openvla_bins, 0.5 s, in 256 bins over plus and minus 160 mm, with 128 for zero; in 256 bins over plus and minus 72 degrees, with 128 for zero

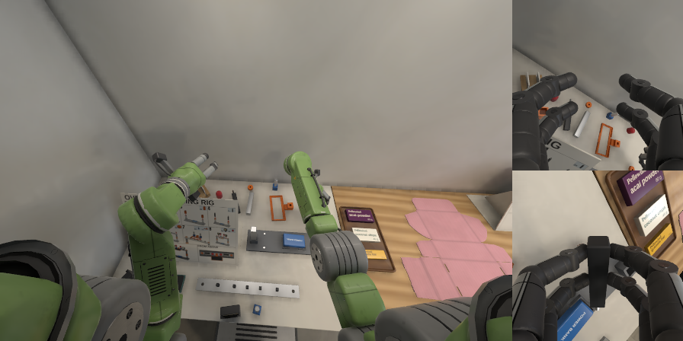R 263 148 771, 48 67 56, 70 9 -71, 15, tips 18 -15 146, 18 17 146, -18 16 146, -18 -16 146. L -169 -12 550, 5 -35 94, 83 -51 -24, 44, tips 19 30 146, 18 -30 147, -18 -31 146, -18 31 146. Base. Camera 1613, 0 -64 -77

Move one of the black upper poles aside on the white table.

114 125 173 116 83 128 1 128 128 128 128 128 128 128 128 128 128 128 128 128 128 128 128 128 128 89 128 128 128 128 128 128 128 128 128 128 128 128 128 128 128
